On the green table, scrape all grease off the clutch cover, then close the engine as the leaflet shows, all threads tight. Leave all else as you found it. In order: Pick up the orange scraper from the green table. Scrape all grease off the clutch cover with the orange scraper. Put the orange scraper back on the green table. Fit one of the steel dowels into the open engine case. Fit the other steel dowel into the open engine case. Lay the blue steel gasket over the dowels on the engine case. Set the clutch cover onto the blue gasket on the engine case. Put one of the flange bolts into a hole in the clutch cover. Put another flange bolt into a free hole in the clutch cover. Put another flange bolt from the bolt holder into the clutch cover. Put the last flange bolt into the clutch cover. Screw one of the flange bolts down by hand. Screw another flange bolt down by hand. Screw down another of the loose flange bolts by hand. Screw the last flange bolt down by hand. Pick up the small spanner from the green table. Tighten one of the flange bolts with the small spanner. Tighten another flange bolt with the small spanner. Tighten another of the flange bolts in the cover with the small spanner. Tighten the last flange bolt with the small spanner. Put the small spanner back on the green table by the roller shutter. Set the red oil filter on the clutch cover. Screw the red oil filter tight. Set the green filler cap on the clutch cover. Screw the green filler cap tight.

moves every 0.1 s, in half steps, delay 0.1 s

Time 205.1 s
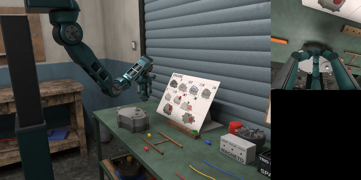C514 R508593576500600498521498402001t500491652i506504652m491505653e465562522

R435516521502494502500
R461522512502496500500
R482520505i492496495m509494494
hold
hold
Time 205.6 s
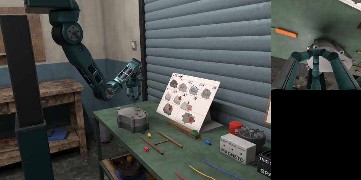C514 R493597582500600499527499404001t500491652i506504652m491505652e456567522

hold
hold
hold
R500500500498500500500
R502502502494500500500
R502504502490500500500
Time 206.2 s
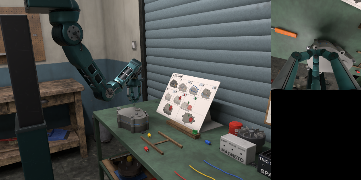C514 R494598582500600498527498404001t500491652i506504652m491505652e457566523

R502506502488500501500
R502506502492500500500
R502506502
Ri492496496m508494495
hold
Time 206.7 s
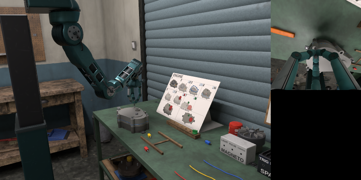C514 R494599582499600492527492404001t500491652i506504652m491505652e458565525

hold
hold
R498502502
R498504502
R500504500
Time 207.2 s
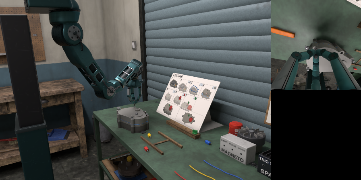C514 R494599582500600492527492404001t500491652i506504653m491505652e457565525

R500504498
R500506498
R500508500
R500512500
R500516500
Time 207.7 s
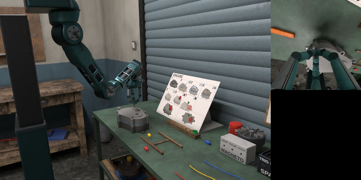C514 R494600582500600492527493404001t500491652i506504652m491505652e457565525

R500522498
R500522500i493497496m508494495
R500520500i495498497m508494495
R498516498
R498512498i496499498m509493495
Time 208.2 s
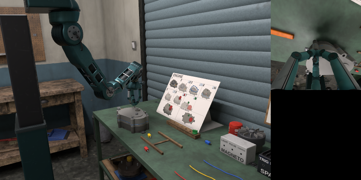C514 R494603582500600492527493404000t500491652i504502651m490506652e457566524

Ri497500498m509493495
Rt499505498i497500499m509493495
Rt499505498i497500499m509493495
Rt499505497i497500499m509493495
R500504500t499505497i496500499m509493495
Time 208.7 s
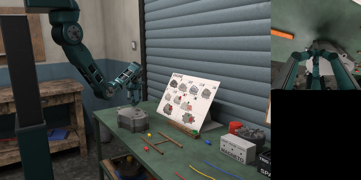C514 R494603582500600492527493404000t500491652i505503651m491505652e457566524

R500498500500500500500t499505497i496500499m509493495
R500496500t499505498i497500499m509493495
R500496498t499506498i497500499m509493495
Rt499506497i497500498m509492494
R500500496t499506497i497500499m509492495
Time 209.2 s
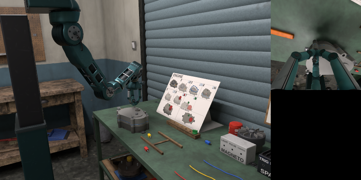C514 R494602582500600492527493404000t500491652i505503652m491505652e457566524

Rt499506497i497500499m509492495
Rt499503498i499501500m506494496
Ri499501500m506494496
Rt499504498i499501500m506494496
Ri498500499m507493495
